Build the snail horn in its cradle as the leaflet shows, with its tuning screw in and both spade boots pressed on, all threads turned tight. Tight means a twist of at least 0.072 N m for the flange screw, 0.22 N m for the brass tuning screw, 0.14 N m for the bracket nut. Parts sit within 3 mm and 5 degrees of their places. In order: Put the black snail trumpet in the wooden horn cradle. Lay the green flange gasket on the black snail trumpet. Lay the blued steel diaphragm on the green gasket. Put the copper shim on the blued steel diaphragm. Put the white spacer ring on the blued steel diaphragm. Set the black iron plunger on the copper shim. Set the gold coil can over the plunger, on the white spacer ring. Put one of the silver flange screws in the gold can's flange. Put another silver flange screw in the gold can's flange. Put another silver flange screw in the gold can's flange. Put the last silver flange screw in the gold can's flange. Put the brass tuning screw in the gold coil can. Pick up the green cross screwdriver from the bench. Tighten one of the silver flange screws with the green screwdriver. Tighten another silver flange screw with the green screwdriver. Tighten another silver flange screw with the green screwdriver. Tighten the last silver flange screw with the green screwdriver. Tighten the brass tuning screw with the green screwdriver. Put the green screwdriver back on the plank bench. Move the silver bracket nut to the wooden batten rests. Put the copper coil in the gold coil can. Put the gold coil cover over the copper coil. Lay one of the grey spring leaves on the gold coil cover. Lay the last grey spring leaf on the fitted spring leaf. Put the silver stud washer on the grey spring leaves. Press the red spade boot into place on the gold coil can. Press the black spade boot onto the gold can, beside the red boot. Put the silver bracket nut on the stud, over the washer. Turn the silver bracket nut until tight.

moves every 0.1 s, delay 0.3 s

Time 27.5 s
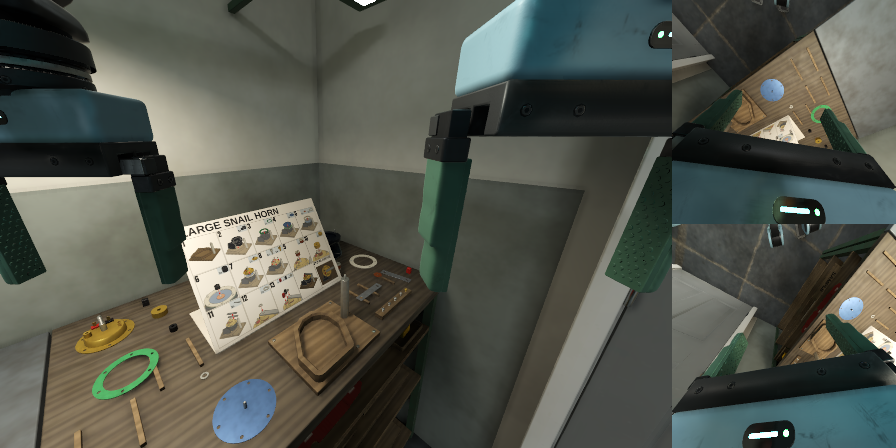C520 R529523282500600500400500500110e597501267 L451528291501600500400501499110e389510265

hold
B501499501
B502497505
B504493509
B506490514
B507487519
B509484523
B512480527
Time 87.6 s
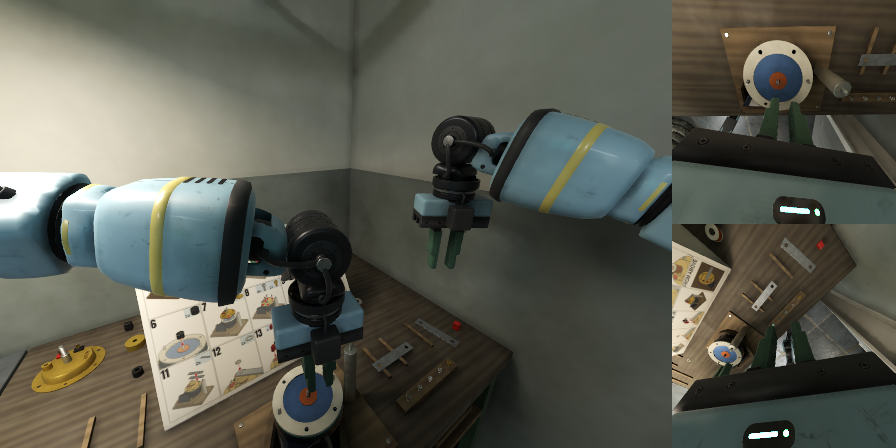C520 R547558348500600501600500500022e589523286 L493585312500600500593500536015e422517285

L493454497497488498500
L487447494496485498500
L480442492496484498500e480487486
L473444490496484498500e475490485
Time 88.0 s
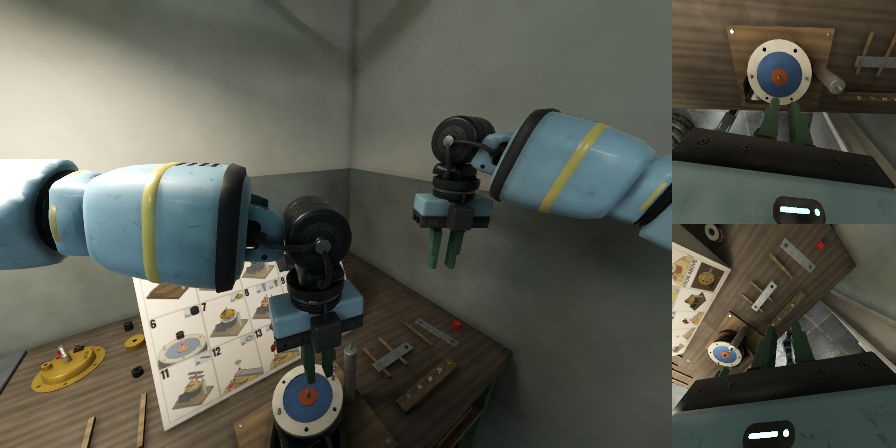C520 R547558348500600501600500500022e589523286 L492578312501600499591500541015e421514284

L464449490496483497500e469492483
L457456491496483497500e464498483
L450464493496483497500
L446470496496484497500
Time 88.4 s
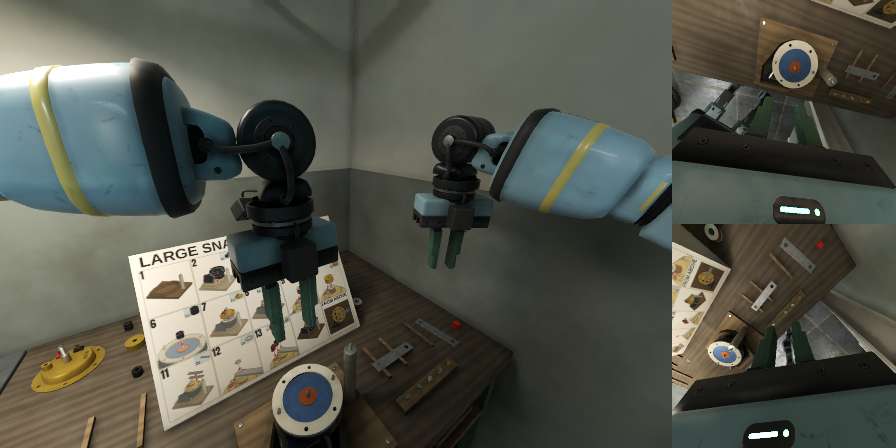C520 R547558348500600500600500500022e589523286 L484554308506600494579500561031e413508277

L441478500496484497500
L439486506497483496500
L440495512497483496500
L441502517497484497500
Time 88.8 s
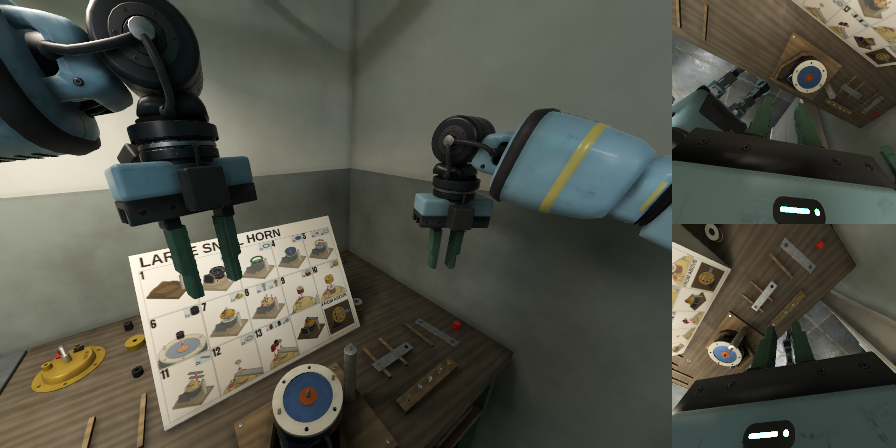C520 R547558348500600501600500500022e589523286 L463537305513599490561500579031e396508268

L443511522498484496500
L447519526499484496500e480517490
L451528529499487497500
L457534531499491498500
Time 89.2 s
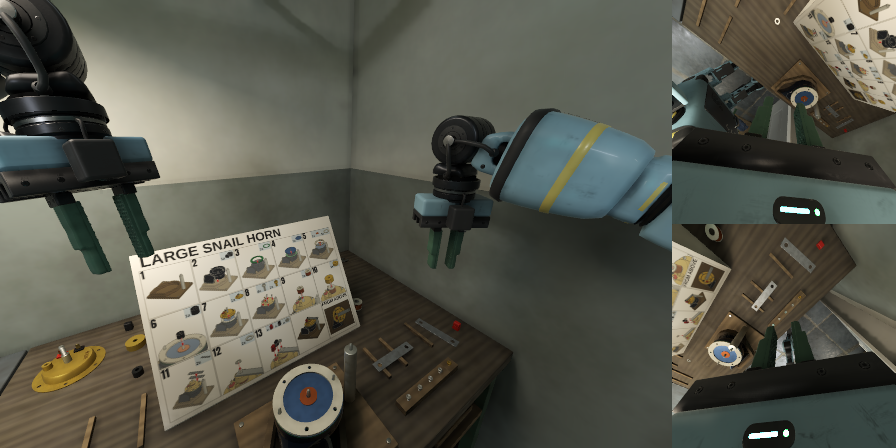C520 R547558348500600501600500500022e589523286 L437534309522597490540500592031e382514260

L463540530
L469544528
L476546525
L480548522
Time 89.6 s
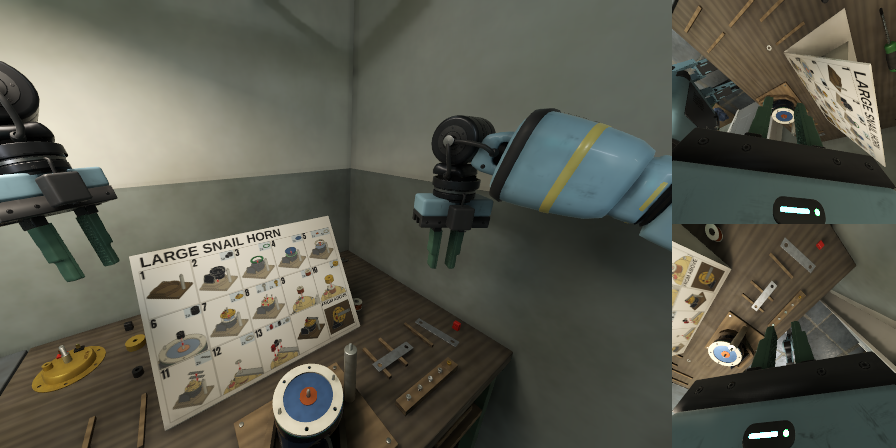C520 R547558348500600501600500500022e589523286 L415545321529595493521500598031e375522258

L484549519e500516507
L488550516
L491553513
L492558510
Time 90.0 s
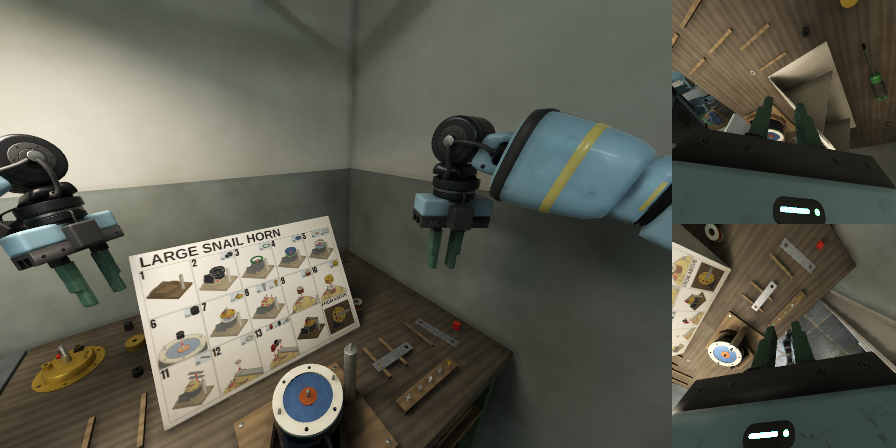C520 R547558348500600501600500500022e589523286 L403567333529595493520501598031e374532263

L494557507
L497551505
L499539502
L500526501
